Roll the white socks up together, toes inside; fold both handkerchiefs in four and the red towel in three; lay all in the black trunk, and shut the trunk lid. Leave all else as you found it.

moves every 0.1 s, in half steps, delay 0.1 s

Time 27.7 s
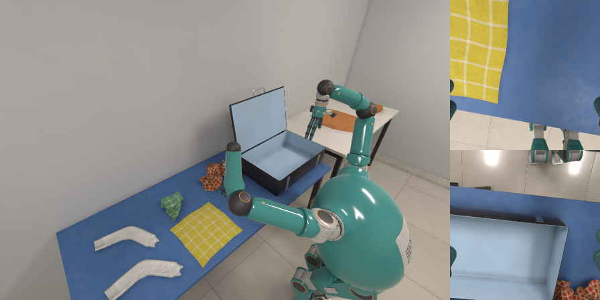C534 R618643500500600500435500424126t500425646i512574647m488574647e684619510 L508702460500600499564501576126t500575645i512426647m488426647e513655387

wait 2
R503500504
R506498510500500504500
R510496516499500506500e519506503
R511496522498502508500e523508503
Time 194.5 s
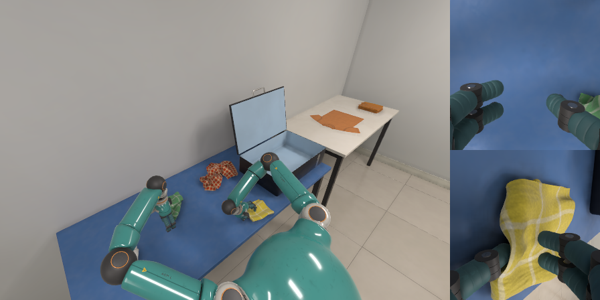C534 R533746452550575542558434549029t500476646i512522647m488521647e556661461 L432704403500600500435500576040t500529646i512472647m488472646e424651329

R488460489477500526500t500496500
R494454495476500528500t500501500
R500450500476504528500t500502500i500501500m500502500
R505448507478508529500i500501500
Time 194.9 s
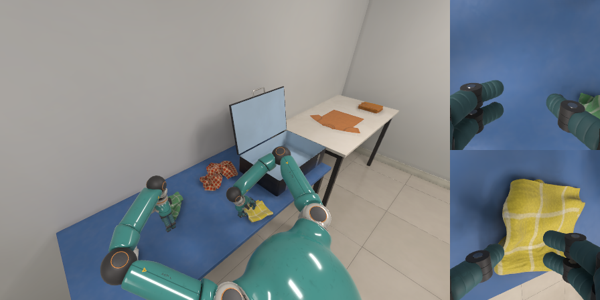C534 R531737450533590528570457557036t500472646i512525647m488525647e573655465 L432704403500600500435500576040t500529646i512472647m488472646e424651329

R509448514481514528500
R513450518483520525500
R515450519485524524500
R516450522484526526500
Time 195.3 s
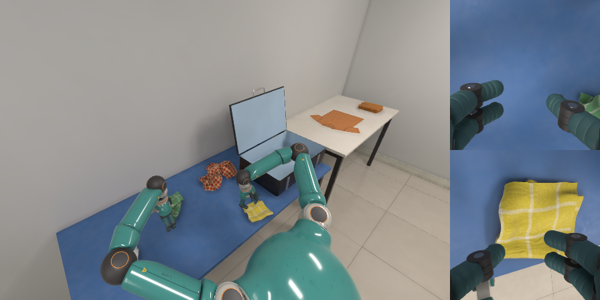C534 R533727453519597514582476553037t500472646i512526647m488526647e588652465 L432704403500600500435500576040t500529646i512472647m488472646e424651329

R518450523484528526500
R518452523485528524500
R513464518489520517500
R507482508495508509500
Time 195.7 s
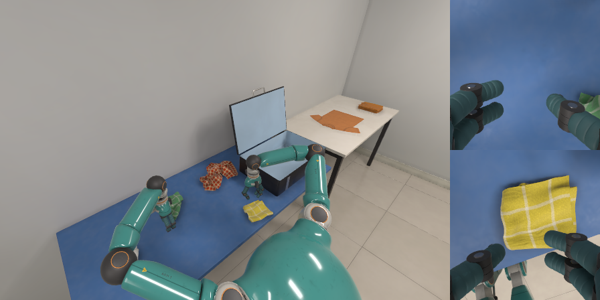C534 R536717457502600501593498536037t500472646i512526647m488526647e607652462 L432704403500600500435500576040t500529646i512472647m488472646e424651329

hold
R500500500500500500500
hold
R494498511500508500500e494492499 L509500514t500497499i500502499m500501500
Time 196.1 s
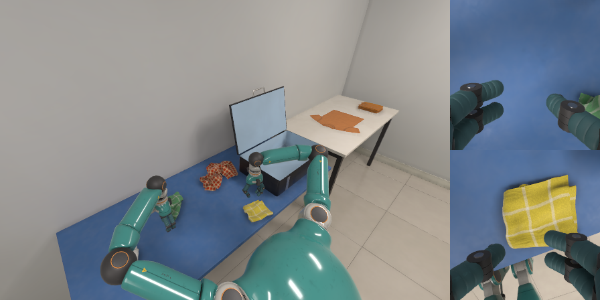C534 R536715458500600500594500535037t500472646i512526647m488526647e610653462 L432704403500600500435500576040t500529646i512472647m488472646e424651329

R488494528500522500500 L524500535t500492498i500506499m500505499
R483488541500534500500 L534500552t500497500i500502500m500502500
R485488546500536500500 L537500558502500501500t500492498i500507499m500506499
R483488545502536501500 L537500558t500503501i500498501m500499501
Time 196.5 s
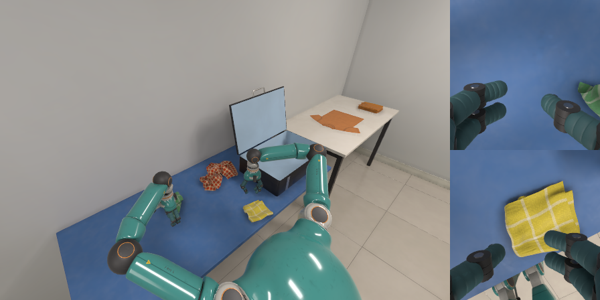C534 R533714464500600500598500517037t500472646i512526647m488526647e608651462 L437704411500600500435500576032t500524645i512475646m488475646e426651335

R484488544502536501500 L536500557
R484488544502536501500 L536500557
R483488545501536503500 L537500555502500501500
R483486545501536503500 L537500555
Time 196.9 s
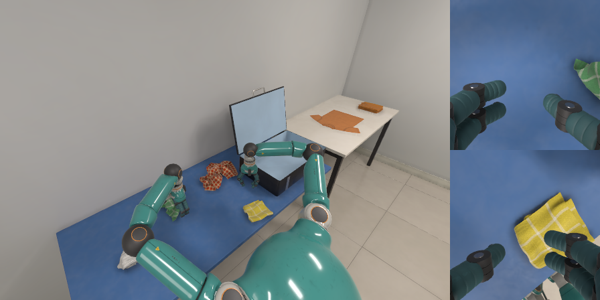C534 R530711474499600500600501490037t500472646i512526647m488526647e604651463 L445704423500600501435499576035t500526645i512474647m488474647e431651348

R481486544502536501500e475490500 L537500555502500501500
R481486544502536501500 L538500556e540496553
R481486544502536501500 L536500557502500501500
R484488544502536501500 L536498557
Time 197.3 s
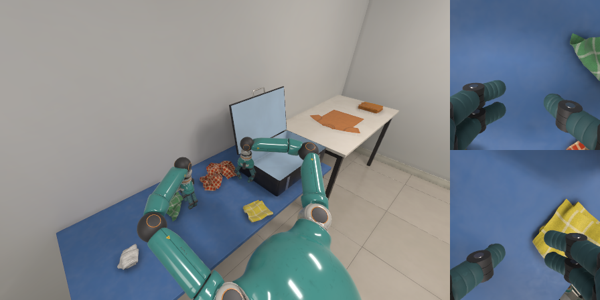C534 R526708484498600501593502464037t500472646i512526647m488526647e599650463 L453704435499600501435498576035t500527645i512474647m488474647e439651360

R484490544502534501500 L537500555
R483488545502536501500 L537500555502500501500
R481486544502536501500 L536500557
R482486543501536503500 L536500557
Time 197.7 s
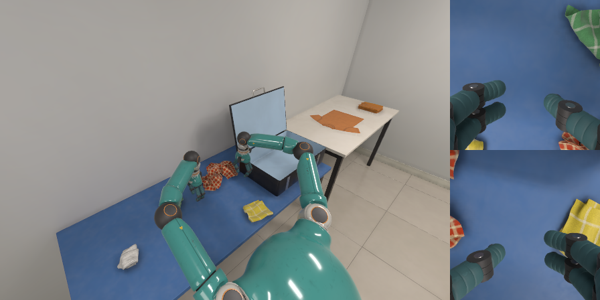C534 R522706494498600502580503440037t500472646i512526647m488526647e593650464 L461704447499600502435498576035t500527645i512474647m488474647e449652372

R484488544501536503500 L538500556502500501500
R487490534500528500500 L530500543
R493496517 L514500521
hold
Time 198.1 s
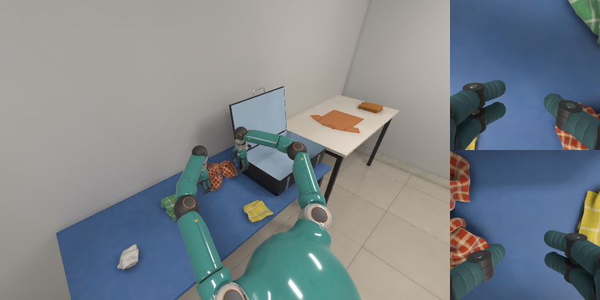C534 R519703502498600502565503424037t500472646i512526647m488526647e586650464 L468704458498600502435497576035t500527645i512474647m488474647e463655382

hold
R500500500502500501500
R500500500
hold
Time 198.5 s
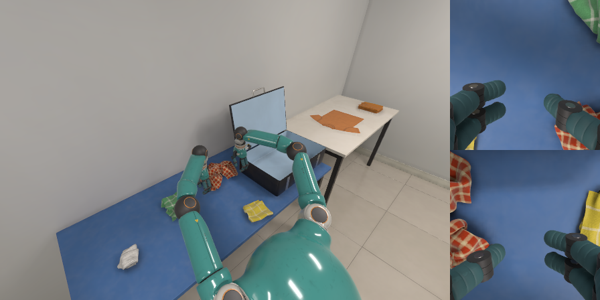C534 R519703502498600503565503424037t500472646i512526647m488526647e585650464 L467704458498600503435497576035t500527645i512474647m488474647e464655382

hold
B500501500
B502504500
B504508500
B507512500
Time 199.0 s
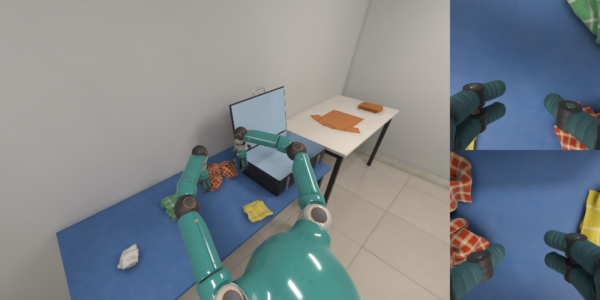C534 R518703501498600503565504424037t500472646i512526647m488526647e585650464 L467703457498600503435497576035t500527645i512474647m488474647e463655382

B509516500
B510520500
B512524500
B514527500
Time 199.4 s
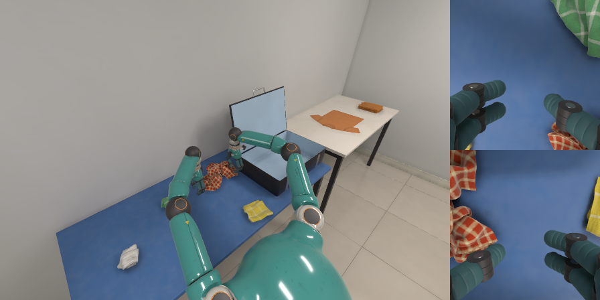C534 R508703499498600503565504424037t500472646i512526647m488526647e575650462 L457704455498600503435497576035t500527645i512474647m488474647e453655380

B516530500
B517532499
B518534499
B518536500
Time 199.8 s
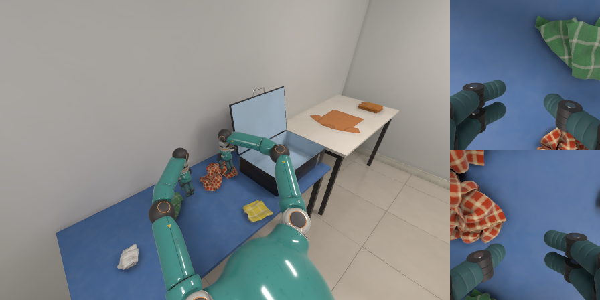C534 R495703496498600503565504424037t500472646i512526647m488526647e564650459 L444704453498600503436497576035t500527645i512474647m488474647e442655378

B519537500
B520538500
B520538500
B519538500
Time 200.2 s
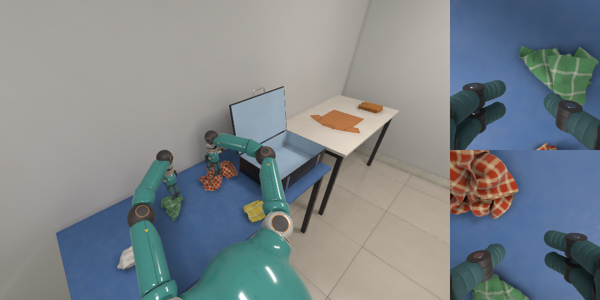C534 R475703492498600503565504424037t500472646i512526647m488526647e542650454 L424704448498600503436497576035t500527645i512474647m488474647e420655373

B519538499
B519537499
B518535500
B517533500
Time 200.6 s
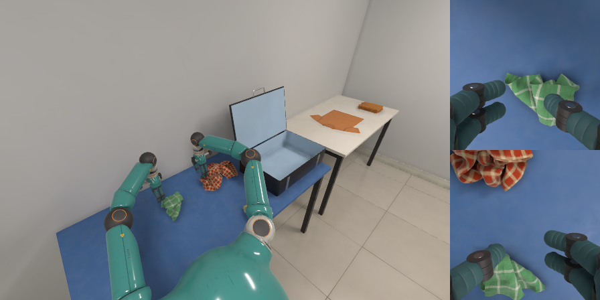C534 R460703488498600503564504424037t500472646i512526647m488526647e529650451 L408704444498600503436497577035t500527645i512474647m488474647e407655369

B516530500
B515527500
B513524500
B511521500
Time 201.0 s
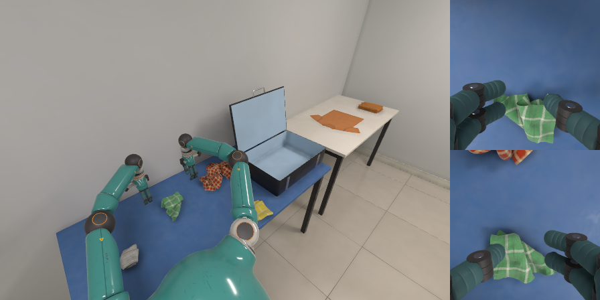C534 R446703485498600503565504424037t500472646i512526647m488526647e514650448 L394704441498600503436497577035t500527645i512474647m488474647e392655366

B509518500
B506514500
B504509500
B503505500
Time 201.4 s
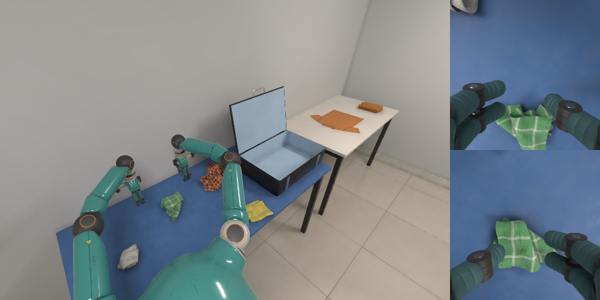C534 R438703483498600503564503424037t500472646i512526647m488526647e505650445 L386704439498600503436497577035t500527645i512474647m488474647e383655364

hold
hold
hold
hold
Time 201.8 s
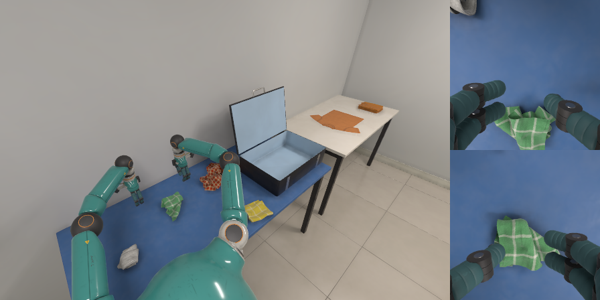C534 R438703483498600503564504424037t500472646i512526647m488526647e504650445 L386704439498600503436497577035t500527645i512474647m488474647e382655364

hold
hold
R481510493502484488500 L497500471i500501500m500501500
R464520483504468475500 L495500441
R453526478505462469500 L489500426
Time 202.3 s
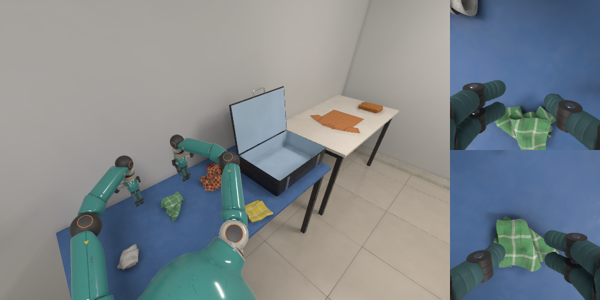C534 R435705482503600504570500429037t500472646i512526647m488526647e497650445 L386704435498600503436497577035t500527645i512474647m488474647e374653358

R454526480506460467500 L491500426499500497500
R457526482505460469500 L497500428496500498500
R457526482505462469500 L496500430
R457526480507462470500 L493500431
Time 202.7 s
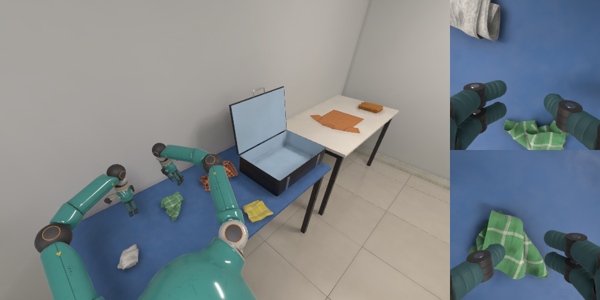C534 R427710478522597510585486449037t500472646i512526647m488526647e482652443 L384704421499600502436497576034t500527645i512475647m488475647e364651349

R455526479507462470500 L492500428
R457526480507462470500 L494502429
R458526481505462469500 L494500429496500498500
R458526481504460471500 L493500431
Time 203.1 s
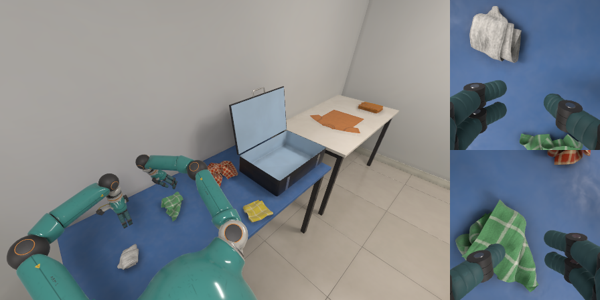C534 R418715474539589523591467474037t500472646i512526647m488526647e466656437 L383704406498600502436497577034t500527645i512475647m488475647e355649337

R457526480504460471500 L493500431
R457526480507462470500 L494500429
R459526479507462470500 L492500428
R459528479505462469500 L494500429498500499500e480494438
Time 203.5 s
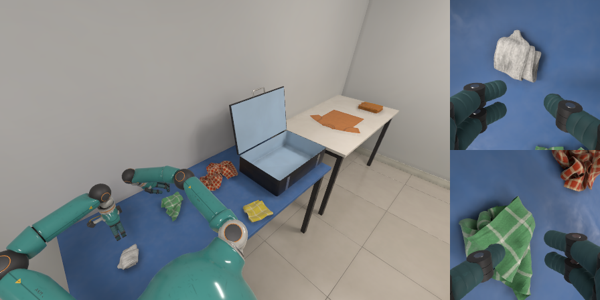C534 R408722470550576542583445501037t500472646i512526647m488526647e449664426 L381704389499600501436498576034t500527645i512475647m488475647e347648321

R458528481505462469500 L493500431e483494437
R458528481507460470500 L493500431e485498438
R461524480505464473500 L493500435498500499500e487500439
R477516488502478483500 L496500460
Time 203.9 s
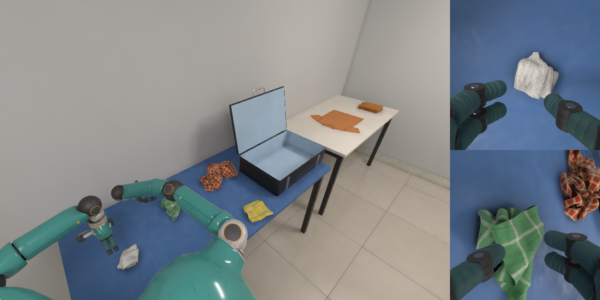C534 R400726467551564557568429519037t500472646i512526647m488526647e441670419 L380704376499600501435499576034t500527645i512475647m488475647e344647310

R492506498501492494500 L500500487
hold
hold
R505522503
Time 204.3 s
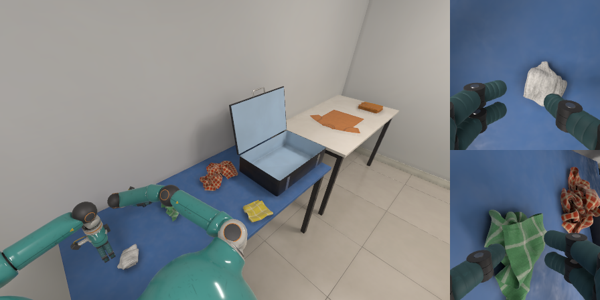C534 R398729466550559563560424524037t500472646i512526647m488526647e439673416 L380704370500600500436500576034t500527645i512475647m488475647e343647306

R511542508
R516552513
R515546515
R515538515
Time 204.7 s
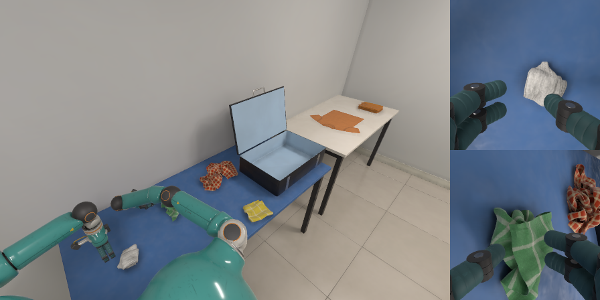C534 R399736467550559563560424524037t500472646i512526647m488526647e439676417 L380704370500600500435500576034t500527645i512475647m488475647e343647306

R518528514
R520516517
R522510518
R524506519
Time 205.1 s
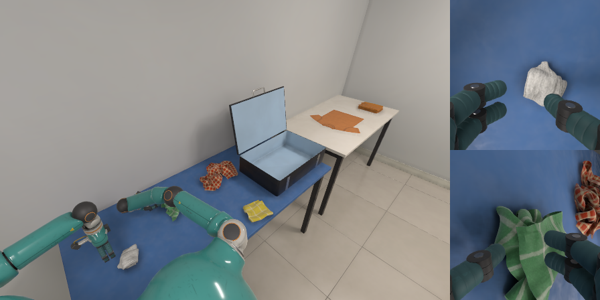C534 R403742470550559563560424524037t500472646i512526647m488526647e442678421 L380704370500600500435500576034t500527645i512475647m488475647e343647306

R520504517
R512500511
hold
hold
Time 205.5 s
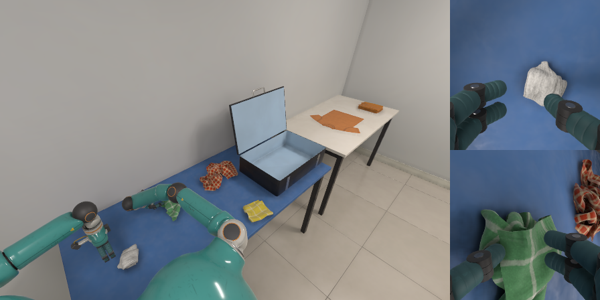C534 R407743474550560563560424524037t500472646i512526647m488526647e445677424 L380704370500600500435500576034t500527645i512475647m488475647e343647306

R500500500
R500500500499498502500
R503502504491496509500
R505502507480494517500
R507502508475492523500
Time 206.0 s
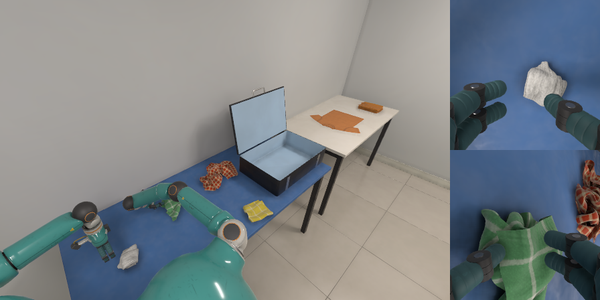C534 R408743474546564561563428529037t500472646i512526647m488526647e449674428 L380704370500600500435500576034t500527645i512475647m488475647e343647306

R505502507475492523500
R505504507475492523500e550470535
R505504507475492521500e547476531
R504502505485496512500e533488519
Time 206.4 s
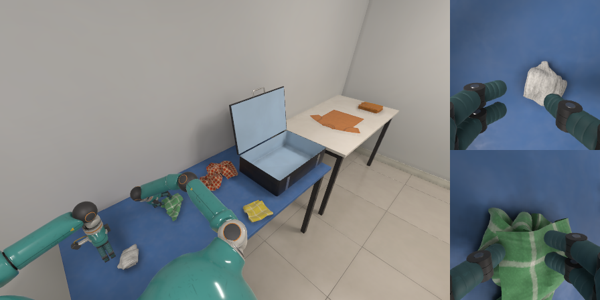C534 R408744475532580551571444543037t500473646i512526647m488526647e457669434 L380704370500600500435500576034t500527645i512475647m488475647e343647306

hold
hold
R500500500500500500500
R498496499
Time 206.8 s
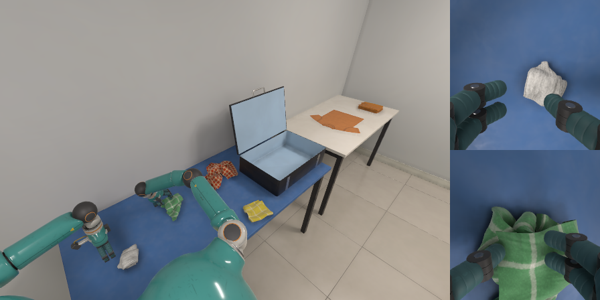C534 R409744475527585546573451548037t500473646i512526647m488526647e461667437 L380704370500600500435500576034t500527645i512475647m488475647e343647306

R494482495499504502500
R490466488500510504500t500503500i500497500m500497500
R494464486498522508500t500507499i500495499m500494499
R500470487495534513500t500503500i500498500m500497500
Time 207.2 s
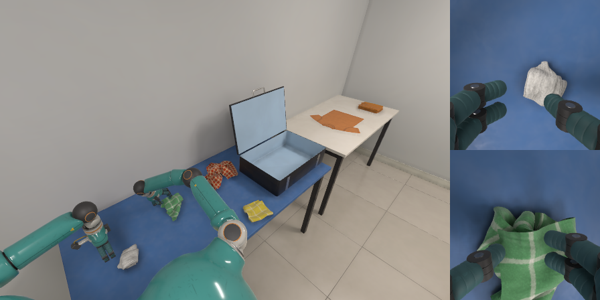C534 R407740474527585544576453544034t500474646i512525647m488525647e461665436 L380704370500600500435500576034t500527645i512475647m488475647e343647306

R505478487494546520500t500508498i500494499m500493498 L500500500
R509484487494556524500t500499500i500500501m500501500
R511486488492560523500i500501500
R513486489492560523500t500496501m500503501
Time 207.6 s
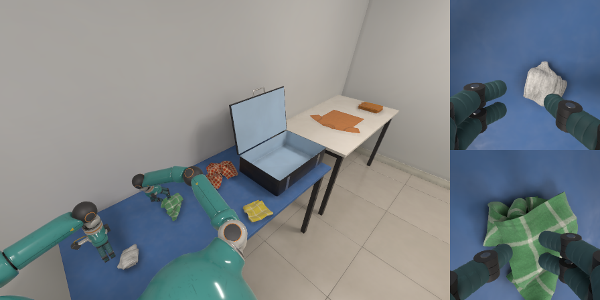C534 R408735471528590532592465520024t500480644i512521646m488520646e463664437 L380704370500600500435500576034t500527645i512475647m488475647e343647306

R514486487493560526500
R514486487493560526500
R514486487492560525500
R514486487492560523500
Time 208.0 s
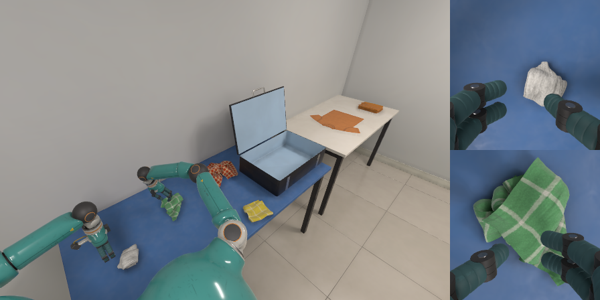C534 R411732468521596516596482478030t500476645i512523646m488523647e469662440 L380704370500600500435500576034t500527645i512475647m488475647e343647306

R514486487492560523500
R512488486494562524500e553482514
R515492485496564521500e551480511
R514496482496568516500
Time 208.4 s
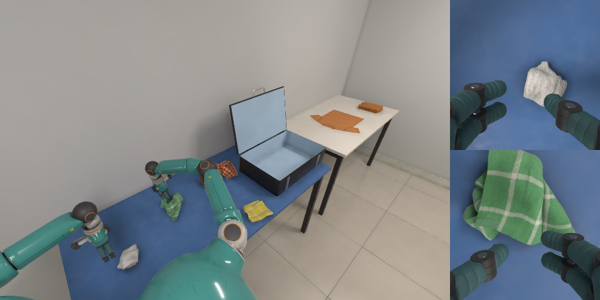C534 R413730464508600504578496438030t500476645i512523646m488523647e480659444 L380704370500600500435500576034t500527645i512475647m488475647e343647306

R512502481497572510500
R510504480499576506500
R511510479501578503500
R509512478502578501500
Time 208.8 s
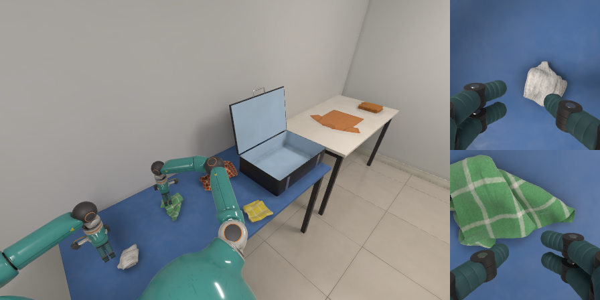C534 R416730460500600500529500404030t500476645i512523646m488523647e488656445 L380704370500600500435500576034t500527645i512475647m488475647e343647306

R511510479500578500500e506484497
R509510478500580500500
R509510478500580500500
R511514479500580500500
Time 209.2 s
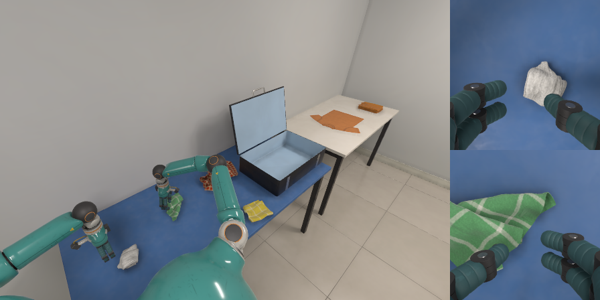C534 R418732455500600500478500402030t500476645i512523646m488523647e489653445 L380703370500600500435500576034t500527645i512475647m488475647e343647306

R510510480502580501500
R510510480502574501500
R505506487499546502500
R502502496500518500500
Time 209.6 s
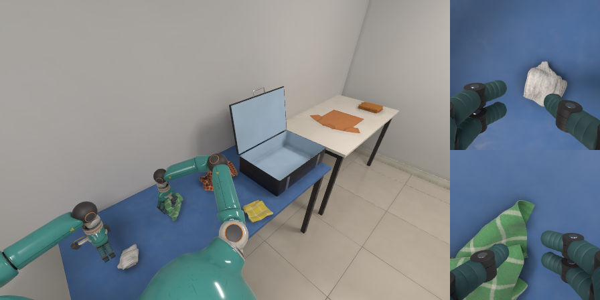C534 R420734450500600500426500433030t500476645i512523646m488523647e491651444 L380704370500600500435500576034t500527645i512475647m488475647e343647306

R500500500
hold
R503504499
R519522499
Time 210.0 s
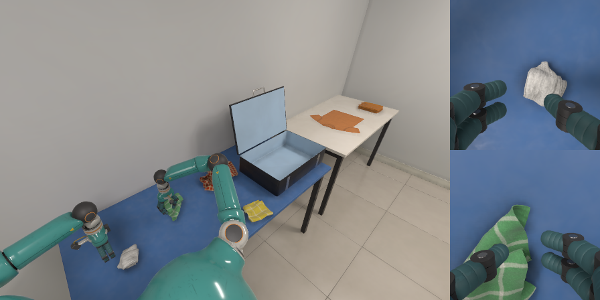C534 R420734450500600500423500436030t500476645i512523646m488523647e490651444 L380704370500600500435500576034t500527645i512475647m488475647e343647306

R536542496e521508507
R536550496e521510507
R526546498e514514507
R514544498e502514505
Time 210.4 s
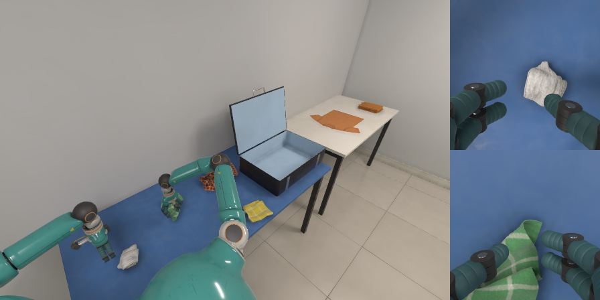C534 R426742449500600500423500436030t500476645i512523646m488523647e494653445 L380704370500600500436500576034t500527645i512475647m488475647e343647306

R504538500
R500524500
R500508500
hold
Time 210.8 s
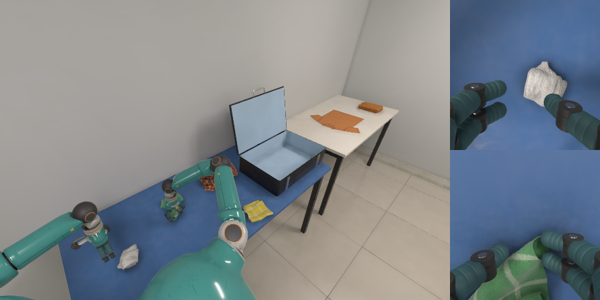C534 R428749449500600500423500436030t500476645i512523646m488523647e493656446 L380704370500600500435500576034t500527645i512475647m488475647e343647306

hold
Rt500504500i500496500m500495500
Rt500505500
Rt500505500i500496500m500494500
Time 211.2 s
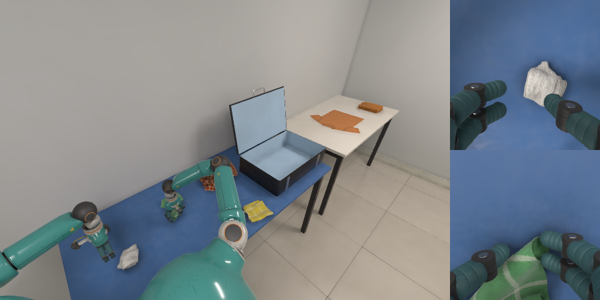C534 R428750449500600500423500436024t500479645i512520646m488520647e493656446 L380704370500600500435500576034t500527645i512475647m488475647e343647306

Rt500505500i500496500m500494500
Rt500505500i500496500m500494500
Rt500505500i500496500m500494500
Rt500505500i500496500m500494500
